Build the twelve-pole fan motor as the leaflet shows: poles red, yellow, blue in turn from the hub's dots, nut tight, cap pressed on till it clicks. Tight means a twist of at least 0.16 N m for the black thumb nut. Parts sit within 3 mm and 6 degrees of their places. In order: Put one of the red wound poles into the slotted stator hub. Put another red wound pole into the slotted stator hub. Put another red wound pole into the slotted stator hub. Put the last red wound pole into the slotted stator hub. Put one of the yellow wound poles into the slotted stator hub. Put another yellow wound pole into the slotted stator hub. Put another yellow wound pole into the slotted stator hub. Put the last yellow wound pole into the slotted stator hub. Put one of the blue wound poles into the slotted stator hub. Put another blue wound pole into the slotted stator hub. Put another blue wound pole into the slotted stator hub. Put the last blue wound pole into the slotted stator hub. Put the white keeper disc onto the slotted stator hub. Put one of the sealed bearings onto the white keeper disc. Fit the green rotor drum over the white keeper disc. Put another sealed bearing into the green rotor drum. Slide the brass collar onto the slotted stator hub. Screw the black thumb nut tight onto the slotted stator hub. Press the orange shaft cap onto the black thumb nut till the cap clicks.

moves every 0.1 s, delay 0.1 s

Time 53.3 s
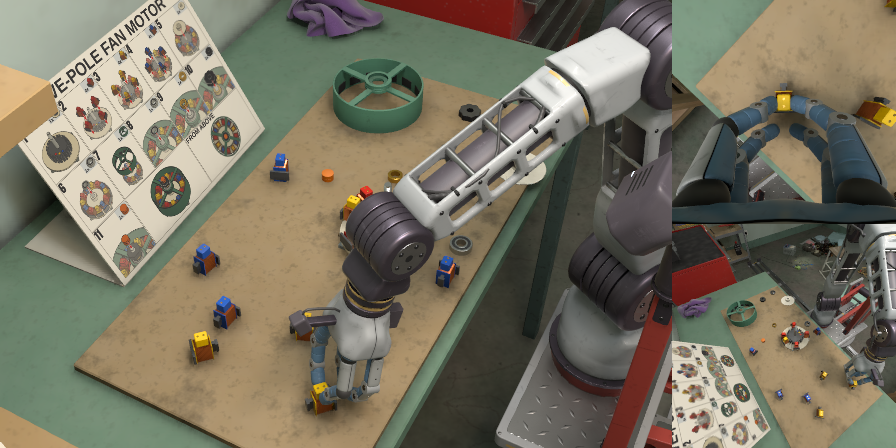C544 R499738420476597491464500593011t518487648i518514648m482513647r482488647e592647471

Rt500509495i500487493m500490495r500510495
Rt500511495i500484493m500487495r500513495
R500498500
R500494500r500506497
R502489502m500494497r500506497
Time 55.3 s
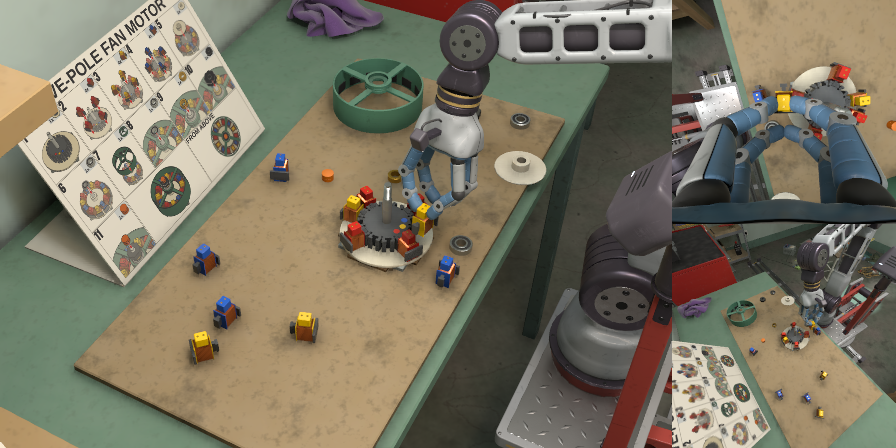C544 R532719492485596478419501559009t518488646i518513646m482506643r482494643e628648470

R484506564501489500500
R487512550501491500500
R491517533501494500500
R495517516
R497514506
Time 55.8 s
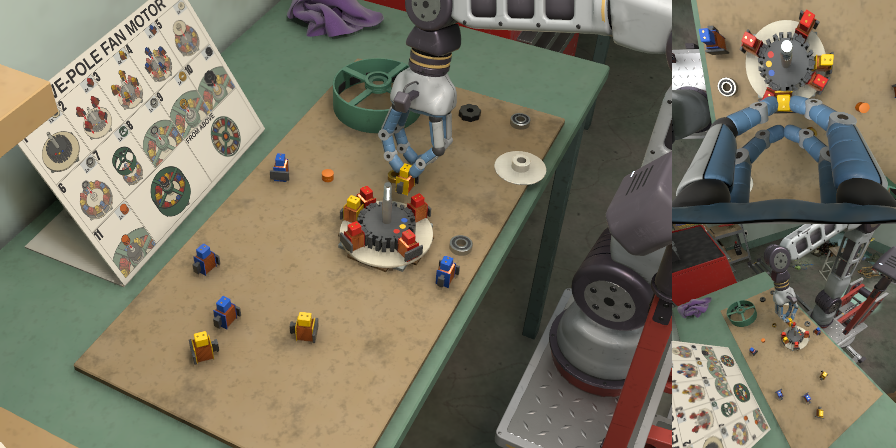C544 R527725513488596476412501548009t518488646i518513646m482506643r482494643e611646476

R499507501
R499503500501500500500
R500500500
hold
hold
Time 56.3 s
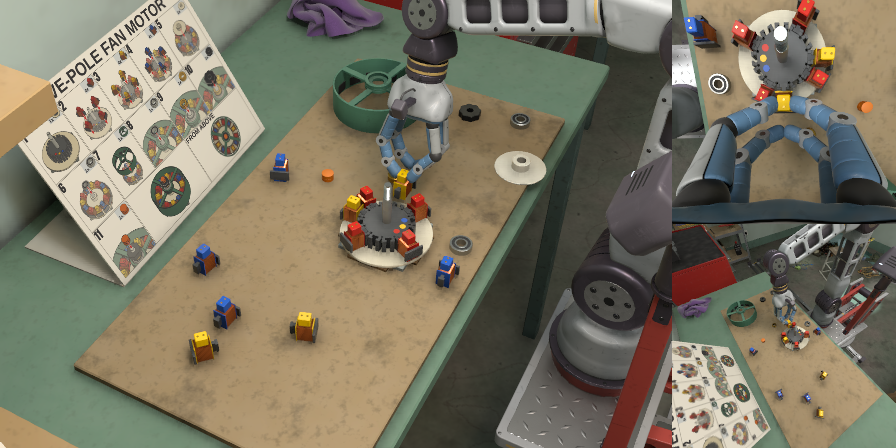C544 R526727513488597477412500548009t518488646i518513646m482506643r482494643e611646477

hold
R500502500499500500500
R501505500499500501500
R501509500
R500511499
R500512500
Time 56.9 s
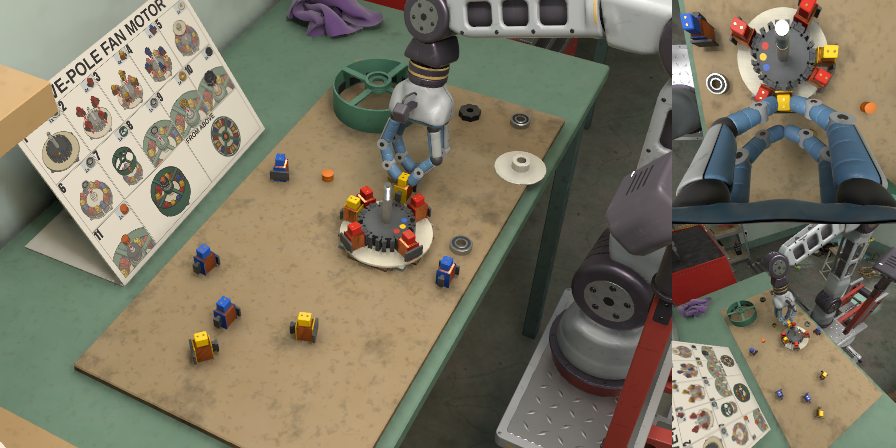C544 R527730513487596476412500548009t518488646i518513646m482506643r482494643e610646477

R500512500
R500511500
R500509500
R500505500
hold
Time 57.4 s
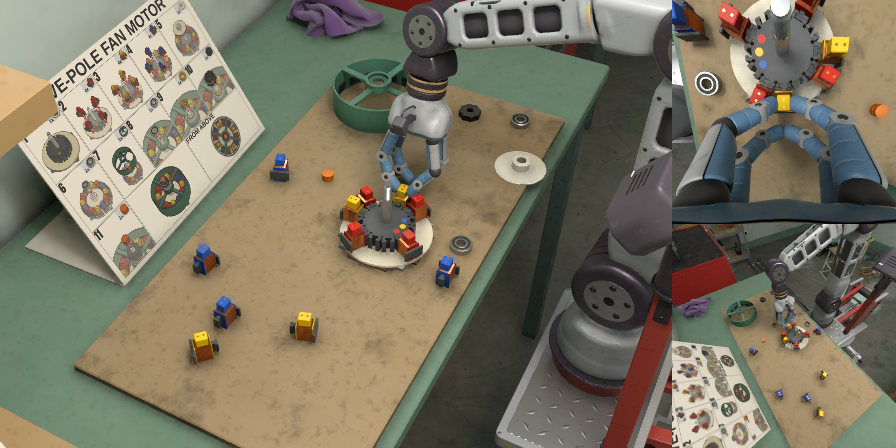C544 R527735513487596476412500548009t518488646i518513646m482506643r482494643e609645478

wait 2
Rt500505498i500492497m500497499r500503499
R500498500t500501500i500499500m500499500r500501500
R501495501t500499500i500501500m500501500r500499500
R501491501
R500484501500498500500t500499499i500501499m500501499r500499499
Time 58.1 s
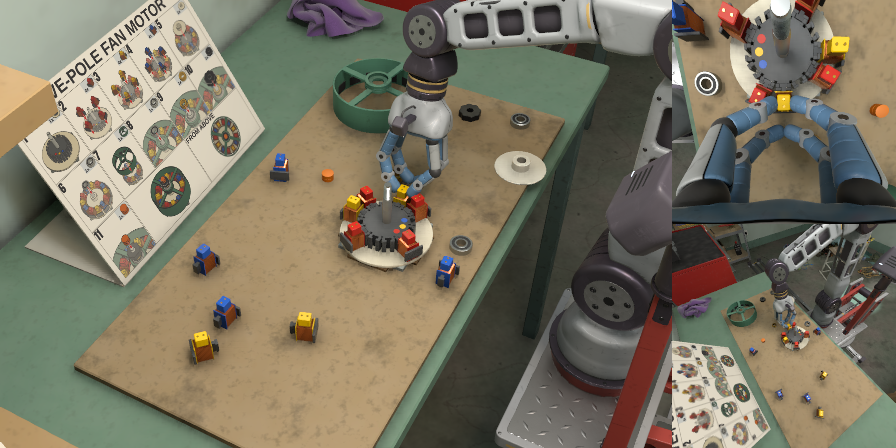C544 R527734513487596476412500548012t518486647i518515647m482507644r482493644e610645477

R498477499501496499500t500499500m500501500r500499500
R490470489504487498500t500495500i500505500m500508501r500492501
R481466476507478497500t500491500i500508500m500513502r500487502
R472468463511467497500t500491500i500509500m500514502r500486502
R467474454514460498500m500510502r500490502
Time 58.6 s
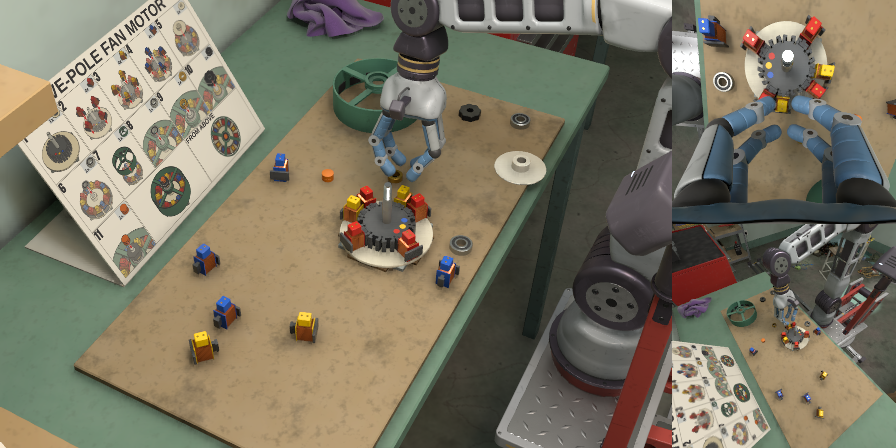C544 R522720507495598481404500526024t518480646i518519646m482516645r482484645e609645478

R464482448516457500500m500506501r500494501
R463488445515456502500m500503501r500497501
R464492444514455505500
R466496444514455508500
R468500443513456510500
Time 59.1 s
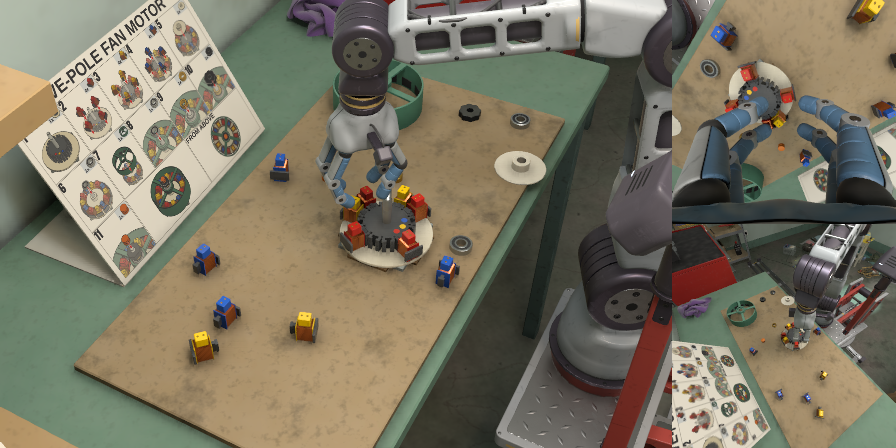C544 R504712481496600507413500451032t518476646i518524646m482524646r482476647e600646479

R468506443511456512500
R470513445508456513500
R473520448506459514500
R479528459503467512500
R486531472501477509500
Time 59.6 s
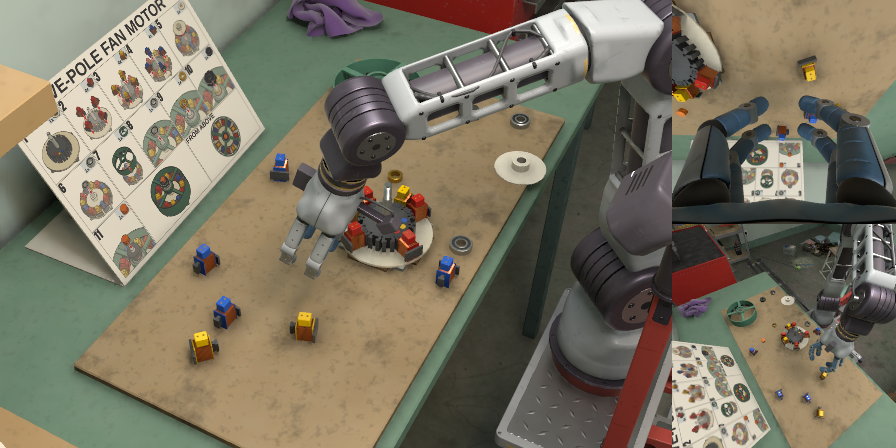C544 R488718453467594511470501405033t518476646i518524646m482524647r482476647e597646476

R493526486500487505500
R498517495
R500509500
hold
hold
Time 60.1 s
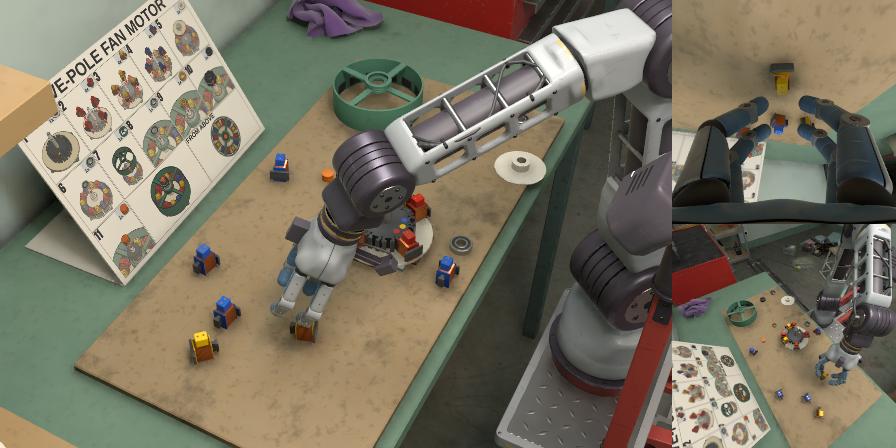C544 R485728448460591506486500401033t518476646i518524646m482524647r482476647e596646476

R500500501
hold
hold
hold
R500500501
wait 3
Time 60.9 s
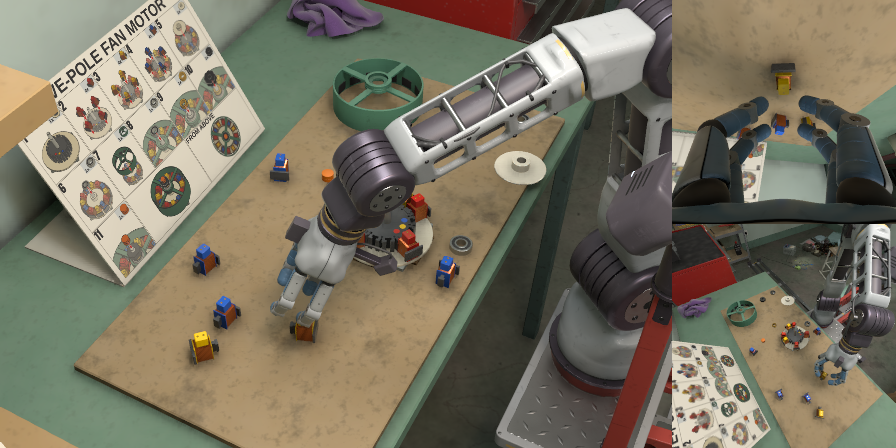C544 R485728448460591506486500401033t518476646i518524646m482524647r482476647e596646476

R500504500t500503500i500498500m500497500r500504500
R500509499t500504500i500496500m500495500r500505500
R500514499t500504500r500505500
R500516499500499500500t500504500i500496500m500495500r500505500
R500514500t500504500i500496500m500495500r500505500
R500510500t500504500m500495500r500505500
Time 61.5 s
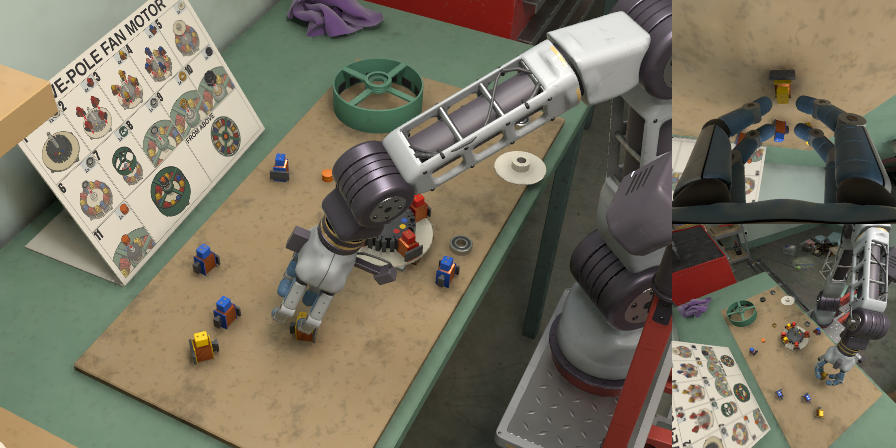C544 R485733448460592505487500401023t518481646i518520646m482519647r482482647e594646475

Rt500504500i500496500m500495500r500505500
Rt500504500i500496500m500495500r500505500
R500500500t500504500m500495500r500505500
Rt500504500i500496500r500503500
R500499500t500499500i500496500
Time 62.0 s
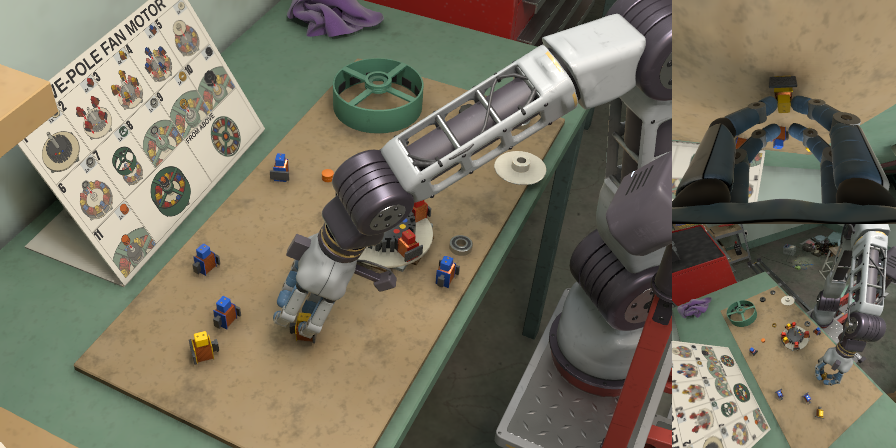C544 R485735448460591505487500401012t518487646i518515646m482511647r482489647e594646475

R500498500t500501499i500498499m500497499r500503499
R500495500t500506497i500493497m500492496r500508496
R502490501t500511496i500489495m500487494r500513494
R511483506500502500500t500511496i500487495m500488494r500513494
R521478512500504500500r500511495
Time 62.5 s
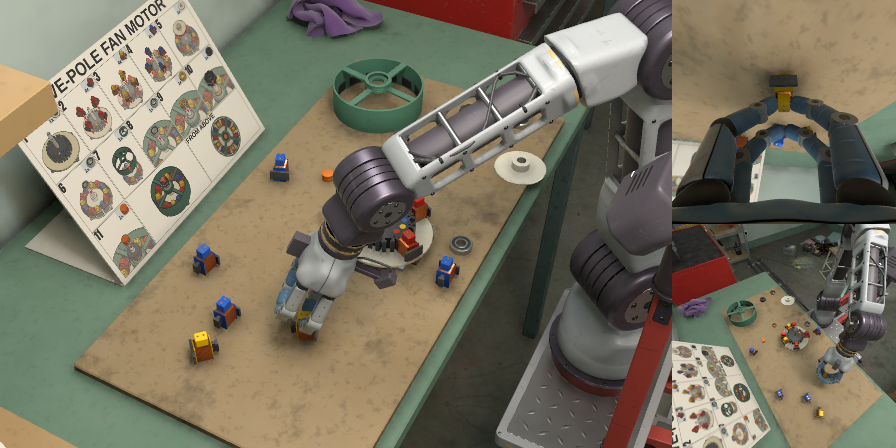C544 R486732448460591505487500401009t518488646i518514646m482506644r482494645e596646476

R535477521500507500500i500486494
R545479528500509500500
R551482536500511500500
R550485541500511499500
R546487546500511499500
